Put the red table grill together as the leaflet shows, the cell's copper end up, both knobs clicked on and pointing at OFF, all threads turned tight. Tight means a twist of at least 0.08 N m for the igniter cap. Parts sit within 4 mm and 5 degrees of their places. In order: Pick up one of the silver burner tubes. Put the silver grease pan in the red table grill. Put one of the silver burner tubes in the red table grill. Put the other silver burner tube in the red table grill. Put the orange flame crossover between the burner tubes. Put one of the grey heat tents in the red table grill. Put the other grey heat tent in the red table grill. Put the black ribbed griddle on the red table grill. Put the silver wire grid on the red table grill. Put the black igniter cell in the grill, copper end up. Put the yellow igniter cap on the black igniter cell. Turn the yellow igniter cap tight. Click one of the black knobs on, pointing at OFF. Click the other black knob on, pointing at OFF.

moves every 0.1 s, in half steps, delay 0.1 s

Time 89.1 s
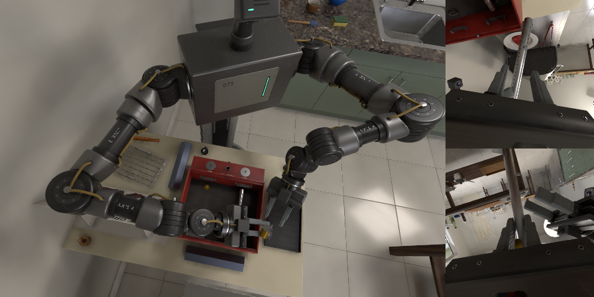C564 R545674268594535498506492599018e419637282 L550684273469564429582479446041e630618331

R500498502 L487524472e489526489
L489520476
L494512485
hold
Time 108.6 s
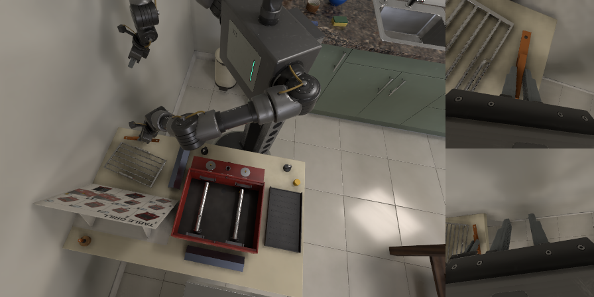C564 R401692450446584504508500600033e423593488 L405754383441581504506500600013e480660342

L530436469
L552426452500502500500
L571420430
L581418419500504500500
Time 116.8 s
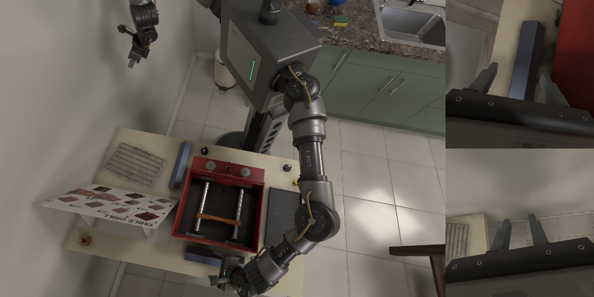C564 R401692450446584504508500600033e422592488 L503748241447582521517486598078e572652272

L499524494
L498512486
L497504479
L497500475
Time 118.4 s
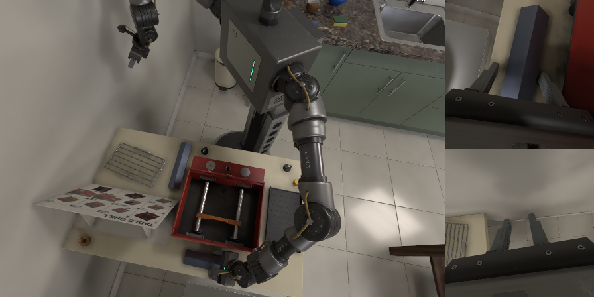C564 R401692450446584504508500600033e423593488 L503755241445583509517500599075e574653272

L500498502500500500460
L500498502500500500460
L500500500500500500460
L500500500500500500460
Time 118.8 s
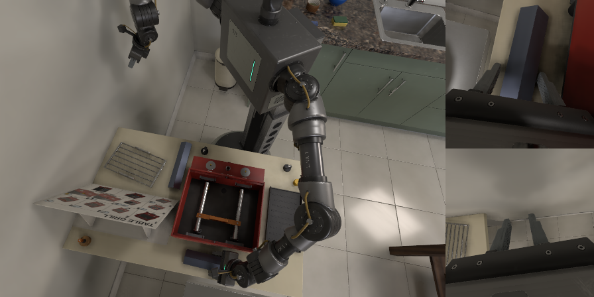C564 R401692450446584504508500600033e423593488 L503754241445583509517500599056e574653272

L500500500500500500460
L500500500500500500490
L500500500500500500490
L500500500500500500490
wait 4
L500480500
L500458500
L500426500
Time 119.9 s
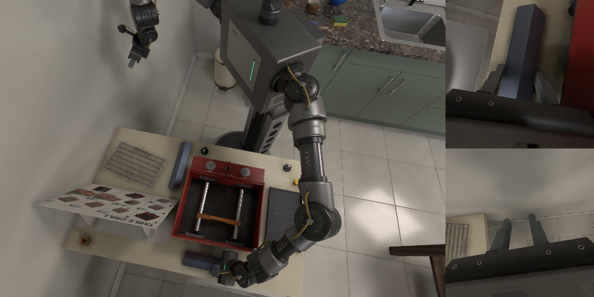C564 R401692450446584504508500600033e423593488 L503753241445583509516500599055e576651272

L500402502
L499380506500496500500
L497368512500492500500
L491368525502478500500
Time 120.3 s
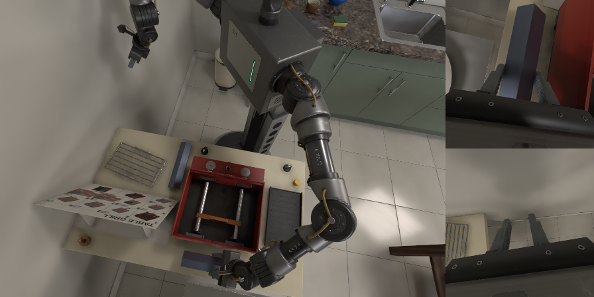C564 R401692450446584504508500600033e423593488 L503733242445583508515501599055e586640272

L485376542502464500500
L478398564502446500500
L474420577500434500500
L473446585500428500500
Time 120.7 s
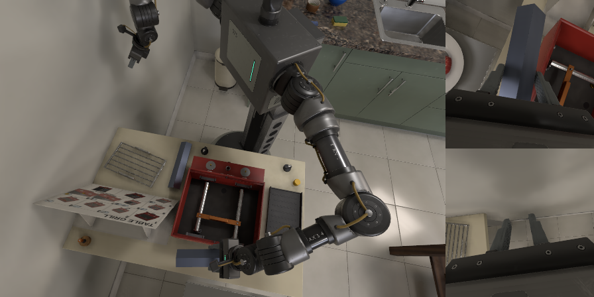C564 R401692450446584504508500600033e423593488 L500711251445583492486500599055e596636274

L473464587500426500500e443478485
L476482582500430500500e406470480
L476492576500436500500
L479502570500440500500
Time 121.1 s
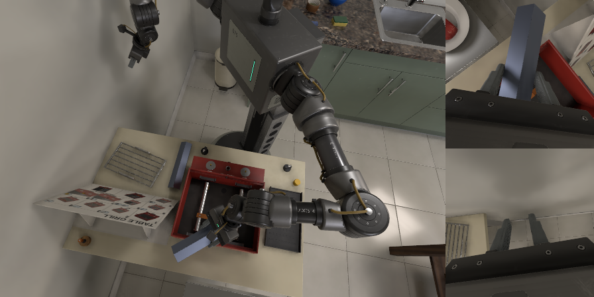C564 R401692450446584504508500600033e423593488 L496705267455583467441500581055e581631271

L481510570500442500500e310452503
L483516570500444498500e287436528
L483524572500442498500e269430558
L483532572498438498500e265436590
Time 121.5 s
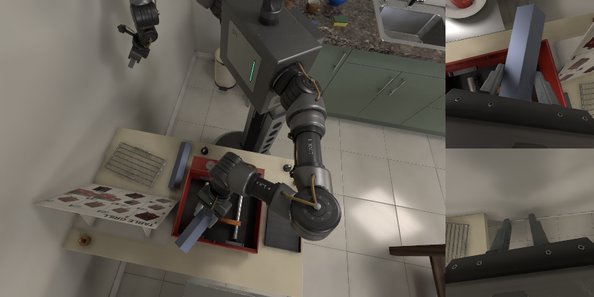C564 R401692450446584504508500600033e423593488 L493707281470583453415499553055e543620275

L488546567498444498500e296460602
L491558553498456498500e341488599
L496558534500472498500e401510568
L500548516500486500500e445524538
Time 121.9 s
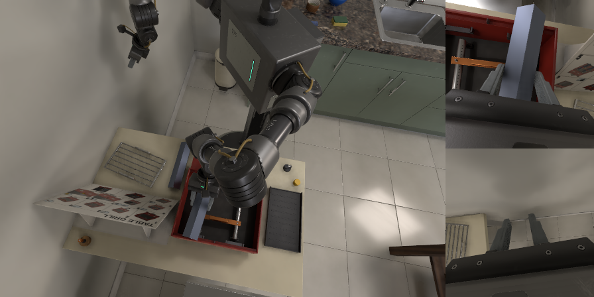C564 R400693450446584504508500600033e423593488 L490716293488583445402500521055e510616293

L503530504502494500500e483522510
hold
L502502500500500500500
L500498502
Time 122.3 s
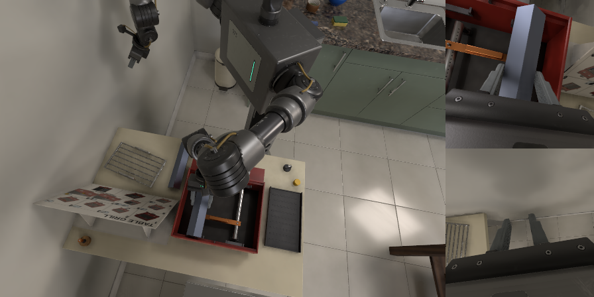C564 R401692450446584504508500600033e423593488 L490722294491583445401500516055e508619294

hold
hold
hold
L502502500
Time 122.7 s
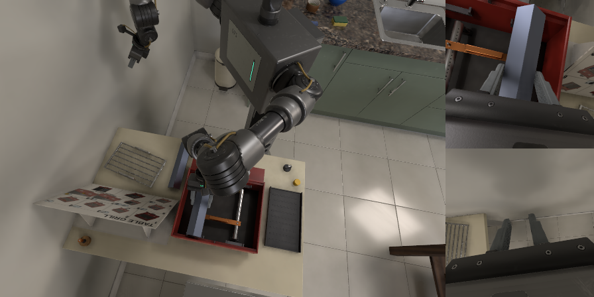C564 R401693450446584504508500600033e423593488 L490722294490583445401500517055e507619295

L502504502
L501508504
L500510504
L500510502
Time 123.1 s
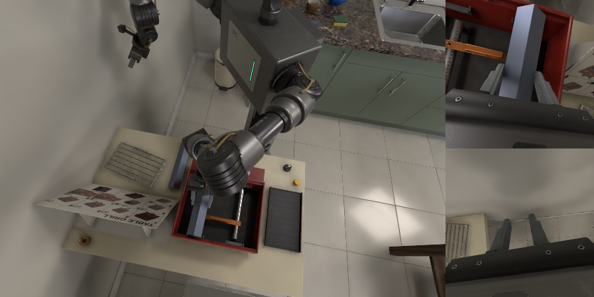C564 R401692450446584504508500600033e423593488 L490723294491583445401500517055e507621295

L500510500
L502510498
L502510500
L500510500
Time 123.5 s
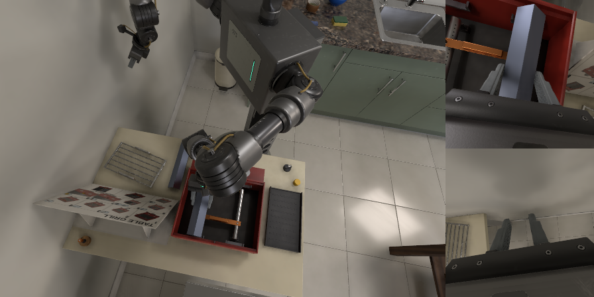C564 R401692450446584504508500600033e423593488 L490725294490583445401500517055e506623295

L500510502
L500510500
L500510500
L500510500
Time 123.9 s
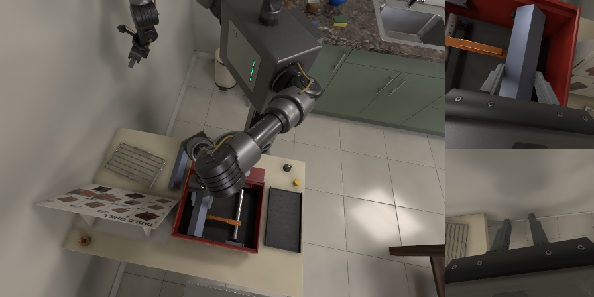C564 R401692450446584504508500600033e423593488 L490728294491583445401500517055e506625295

L502510500
L502510500
L500510502
L500508502
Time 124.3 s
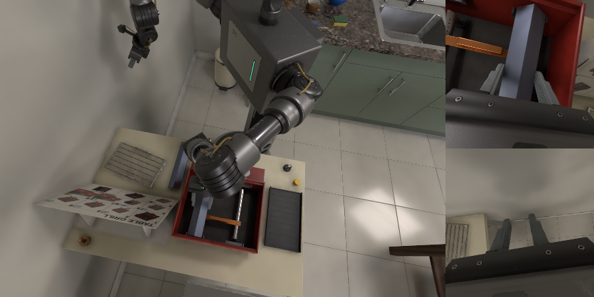C564 R401692450446584504508500600033e423593488 L490730294490583445401500517055e506627295

hold
hold
L500498500500500500500
hold
hold
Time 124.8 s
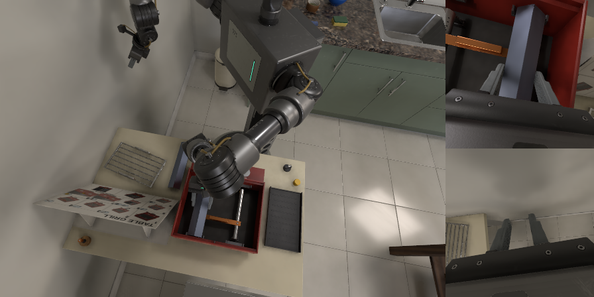C564 R401692450446584504508500600033e423593488 L490730294491583445401500517055e505627295

hold
L500500500500500500521
hold
hold
hold
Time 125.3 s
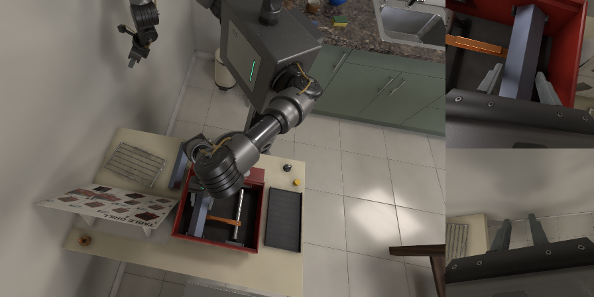C564 R401692450446584504508500600033e423593488 L490730294491583444401500517075e505627295

hold
hold
L502480500
L500460500502502500500
L498442500502506500500
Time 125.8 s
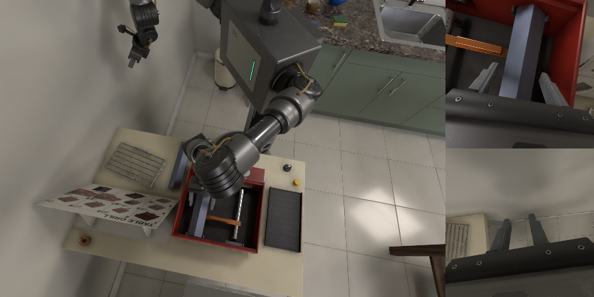C564 R401693450446584504508500600033e423593488 L490728294491583445401500517076e506624294

L494434499500514500500
L486438498498530500500
L478446495498544500500
L472450495498558502500
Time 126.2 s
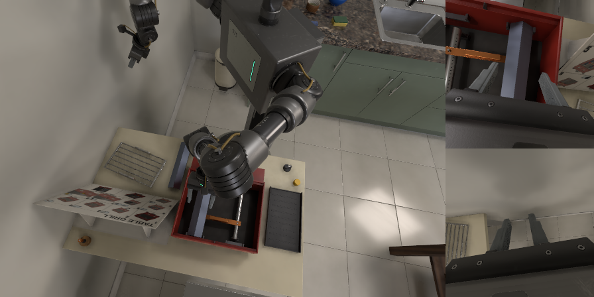C564 R401692450446584504508500600033e423593488 L488716294483583446405500531076e514614291

L470446494500566502500e608472443
L472450497500564502500e620486440
L476456497500554502500e620514442
L482468500500540502500e600524454
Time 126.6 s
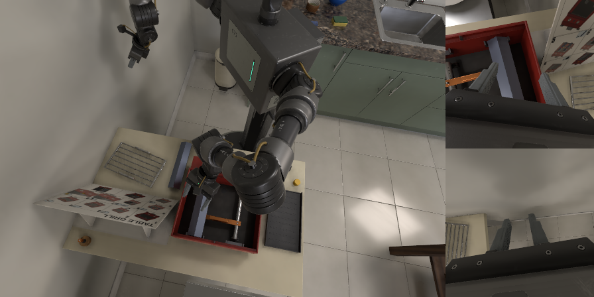C564 R401692450446584504508500600033e423593488 L482706293462582457425500567076e535612280

L488478499500528502500
L492488499
L496494501500506500500
hold
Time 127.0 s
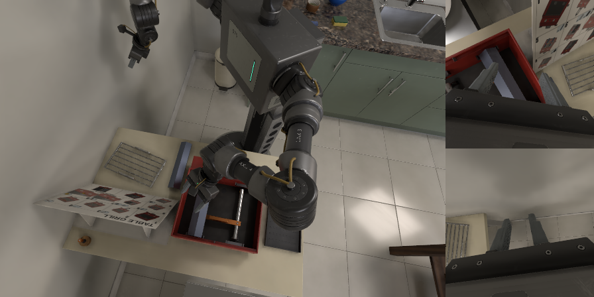C564 R401692450446584504508500600033e423593488 L480702293455582464437500578076e544614276

hold
hold
hold
hold
B499500506
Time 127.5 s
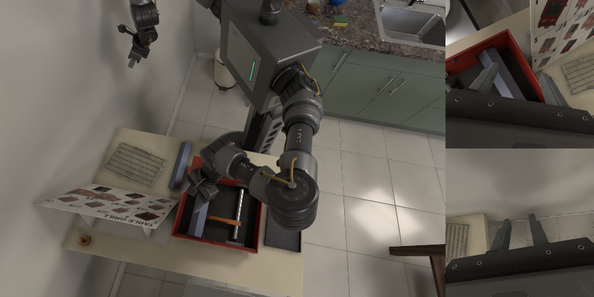C564 R401692450446584504508500600033e423593488 L480702293455582464438500578076e544614276

B497500517
B494500529
R504498497 L506500497 B492500540
B490500550
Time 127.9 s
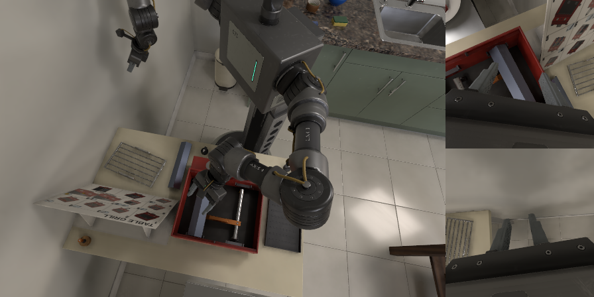C564 R401693439446584500500500600033e420593479 L493702289458582461432500573076e558614277

R502498496 B489499559
L502500500 B488499566
B487499572
B486499575
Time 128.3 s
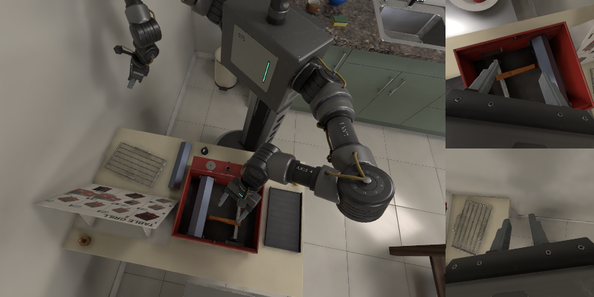C564 R407693412447584490481500598033e418593455 L526702283466582454419500559076e592614283

R502498500 L502498500 B485499579
B485499580
B485499578
B486499573
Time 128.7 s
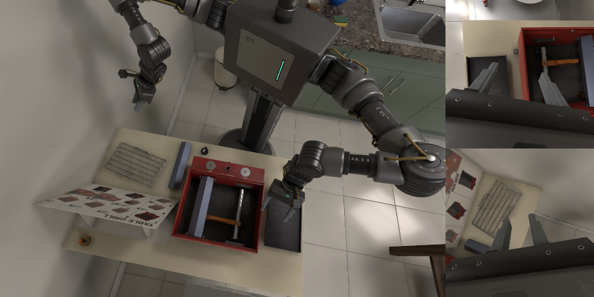C564 R421692382450584478459500591033e421593426 L567702284478582447408500538076e631614300

L498500502 B487499568
B489499561
B491499552
R498502502 B492499544
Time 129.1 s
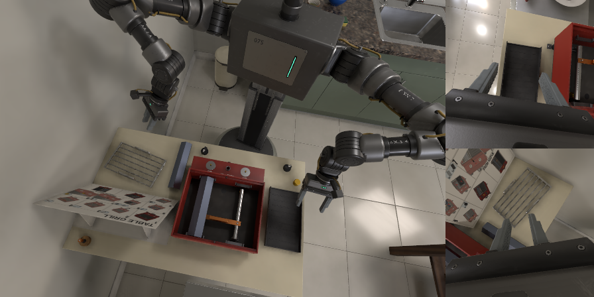C564 R436692362455584469443500582033e429593405 L597702292488582444402500521076e657614319

L498500500 B494499532
L496500500 B497500520
R496500501
R494502501 L492500499
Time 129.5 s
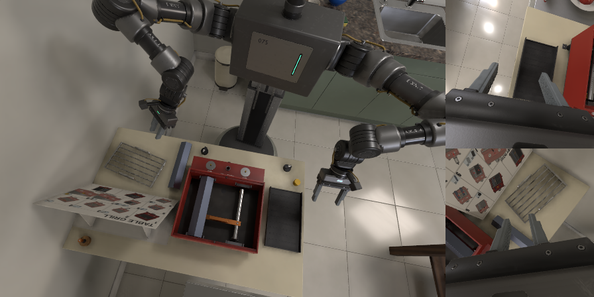C564 R442692356457584466438500578033e432593398 L607702296491582443401500515076e665614327

hold
hold
L504498500
hold
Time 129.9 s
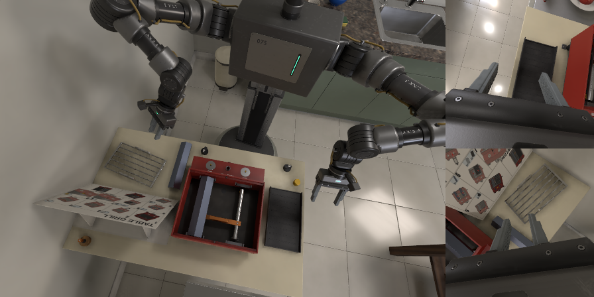C564 R441693356458584466438500578033e431593399 L606702296491582443401500515076e665614326

hold
hold
R500504500500498500506
R510518501500488500500
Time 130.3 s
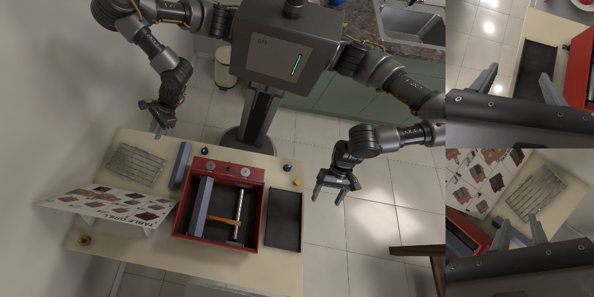C564 R441693356458584466437500578033e431593398 L607702296492582443401500515076e665614327

R522536505498478502518
R530552506498468502500e475562489
R535564506498462502518e463584493
R545584508498450502500e449618504
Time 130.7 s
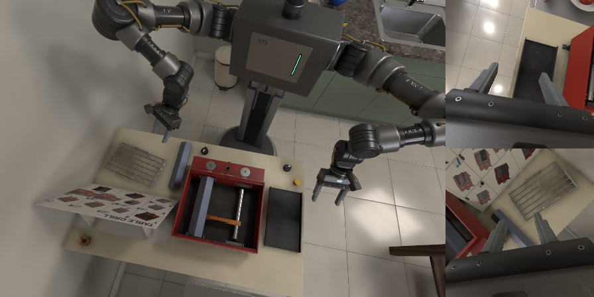C564 R447702356464583458424500565065e427603396 L607702296491582443401500515076e665614326

R557600511496438501511e434648532
R559600513496438501500e428656564
R553588515494446499500e427658604
R539564511494458499500e442628610
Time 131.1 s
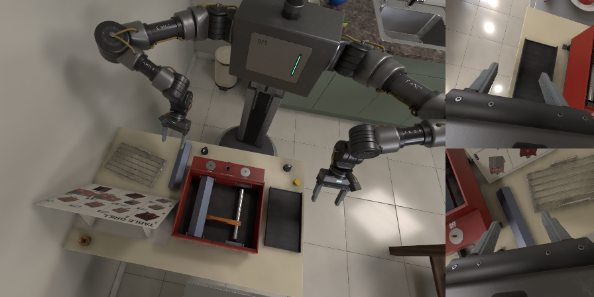C564 R458721358483582446405500530076e415632406 L607702295491582443401500515076e665614326

R525546509496470501500e460598592
R516522502496482501500e479554558
R508510499498492500500e490524531
Re494504513
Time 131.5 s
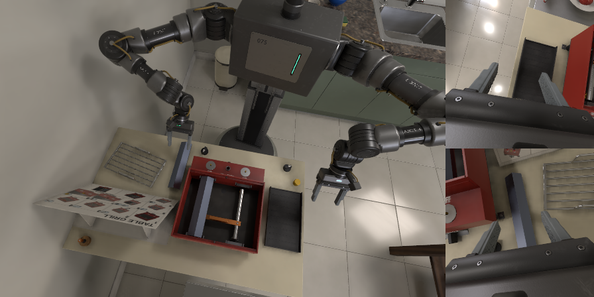C564 R461727359490581442401499517076e410645418 L607702296491582443401500515076e665614326

hold
hold
R499514492
R498532480
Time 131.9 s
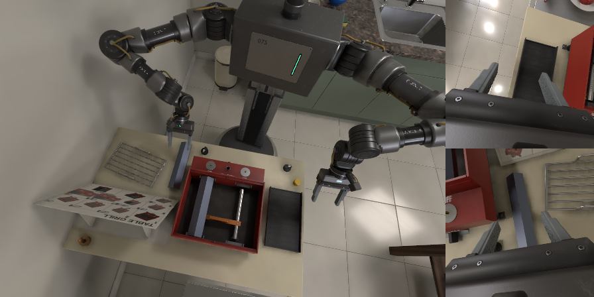C564 R461728359490581442401500516076e410645418 L607702296491582443401500515076e665614326

R498554466
R497564455
R495570457
R496570463
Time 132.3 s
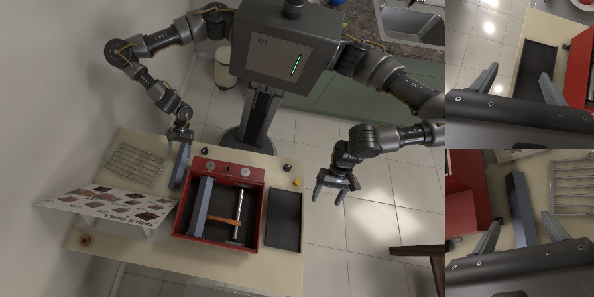C564 R461740351490581442401500516076e412655417 L607702296491582443401500515076e665614326

R499564476
R500556486
R501546494e509526495
R500536498
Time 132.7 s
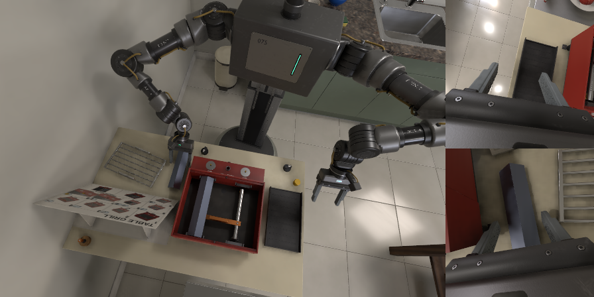C564 R460752348490581442401500516076e415663416 L607702296491582443401500515076e665614326

R500520500
hold
hold
R500498500500498500460
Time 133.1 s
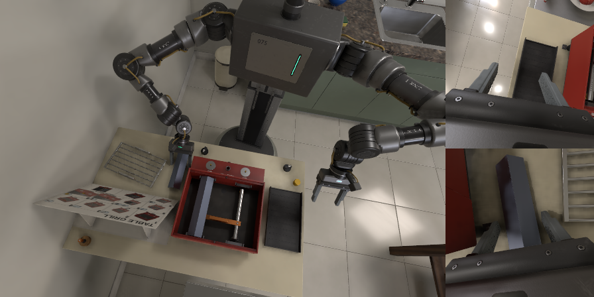C564 R460754348490581442401500516076e415664415 L607702296491582443401500515076e665614327

R500498500500498500460
R500500500500500500460
R500500500500500500460
R502500500500500500490
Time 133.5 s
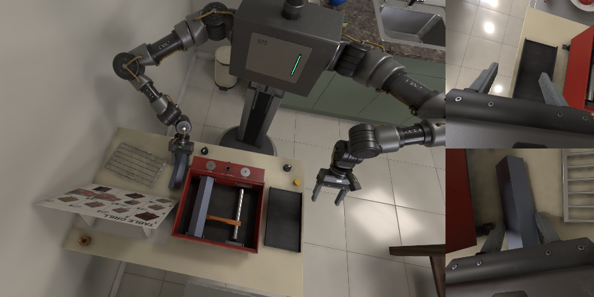C564 R460754347491581442401500516055e415664416 L607702296491582443401500515076e665614327

R500500500500500500490
R500500500500500500490
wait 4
R500480500
R500454500
R500418498
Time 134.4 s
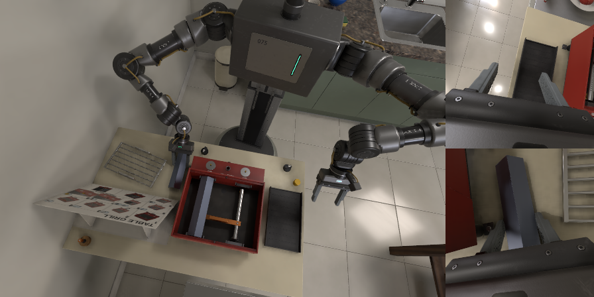C564 R460752347491581442401500515055e414662416 L607702296492582443401500515076e665614327

R504396499
R511374491e499410462
R523366481e512396435
R543374461e541392400
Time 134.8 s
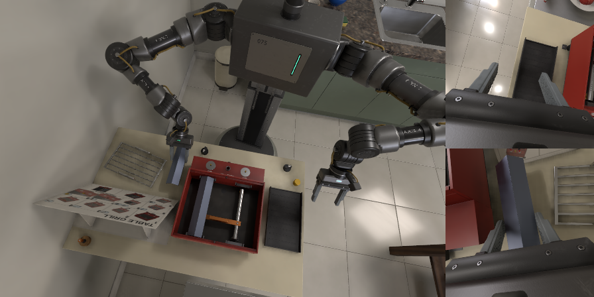C564 R462731347491581441401500515055e413646410 L606702296492582443401500515076e665614326

R566392442502502500500e566400375
R586418424e591416364
R600436412e607432372
R608456407e615452383
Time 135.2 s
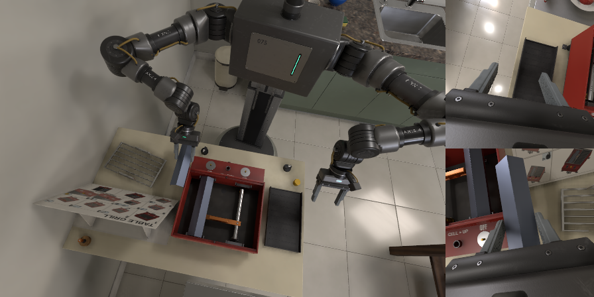C564 R475712335491581442401500516055e429629386 L607702296492582443401500515076e665614326

R610470407e617468400
R610480407
R612490407498500500500
R610500407
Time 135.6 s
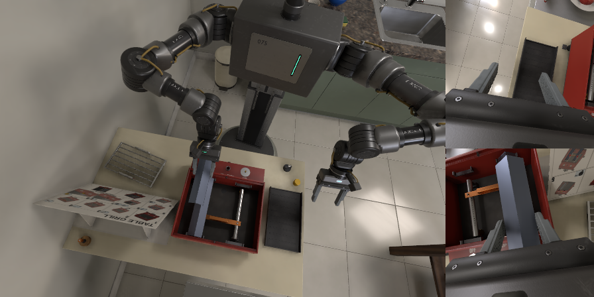C564 R496706316490581443401500516055e452626368 L607702296492582443401500515076e665614327

R610510407
R608522409
R601532414e618532458
R586546428498500500500
